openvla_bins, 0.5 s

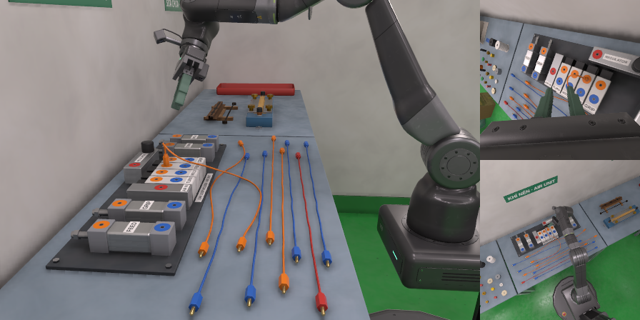R -145 -136 913, -23 94 -26, -38 16 91, 24. Base. Camera 1194, -1 -94 -34

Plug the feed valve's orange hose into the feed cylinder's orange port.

157 144 88 110 193 98 56 128 128 128
